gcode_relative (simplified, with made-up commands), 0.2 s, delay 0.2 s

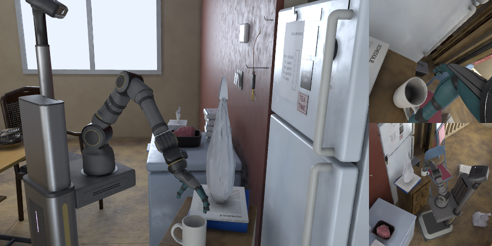R 77 -507 944, 0 0 -100, -1 -100 0, 81, tips 13 -21 98, 18 100 98, 4 100 99. Camera -647 -1139 1465, 71 66 -25, 68 -73 1

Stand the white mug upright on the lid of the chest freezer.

G91 G1 X0.6 Y-3.1 Z-18.7
M100 (thumb) 0.0 11.0 3.2
M100 (index) -0.1 -5.9 2.2
M100 (middle) 0.0 -3.8 0.5
